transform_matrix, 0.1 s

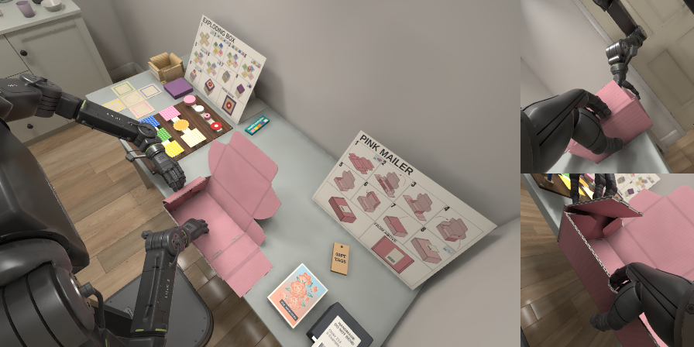R 305 -22 15, -2 0 -100, 93 36 -2, 50, tips 13 8 104, 17 71 105, 3 71 105, -10 71 102, -23 72 91. L 349 145 68, -5 -57 -82, -3 82 -57, 43, tips 13 -12 105, 18 -67 105, 4 -69 105, -10 -67 102, -23 -69 92. Base. Camera 218 -381 858, 41 39 -82, 74 -67 5
right matrix: -0.356 0.934 -0.020 0.305 0.934 0.356 0.005 -0.022 0.011 -0.017 -1.000 0.015; gripper: 0.050; thumb: 0.013 0.008 0.104; index: 0.017 0.071 0.105; middle: 0.003 0.071 0.105; ring: -0.010 0.071 0.102; little: -0.023 0.072 0.091
left matrix: -0.998 -0.031 -0.054 0.349 0.005 0.819 -0.574 0.145 0.062 -0.573 -0.817 0.068; gripper: 0.043; thumb: 0.013 -0.012 0.105; index: 0.018 -0.067 0.105; middle: 0.004 -0.069 0.105; ring: -0.010 -0.067 0.102; little: -0.023 -0.069 0.092
base: 0.000 0.000 0.000

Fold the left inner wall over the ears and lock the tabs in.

right matrix: -0.355 0.931 -0.084 0.304 0.935 0.355 -0.013 -0.024 0.018 -0.083 -0.996 0.007; index: 0.017 0.066 0.106; middle: 0.003 0.076 0.105
left matrix: -0.998 -0.030 -0.057 0.349 0.008 0.822 -0.570 0.135 0.064 -0.569 -0.820 0.066; gripper: 0.041; middle: 0.003 -0.065 0.105; little: -0.023 -0.070 0.092
